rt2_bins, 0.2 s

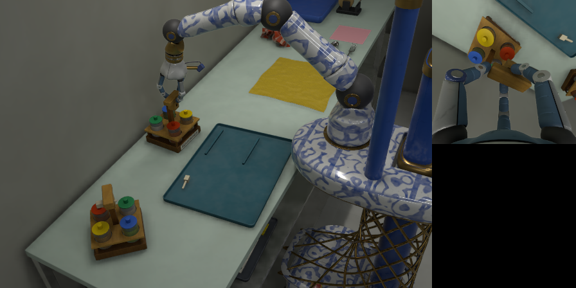R 649 133 1048, 14 1 -99, -8 100 0, 38, tips 0 -35 148, 21 11 148, -20 11 148. Base. Camera -196 1207 1927, 42 -65 -63, -87 -49 -7

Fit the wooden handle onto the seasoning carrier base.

0 153 111 134 128 128 116 213 128 128 128 128 128 128 128 128 128 128 128 128
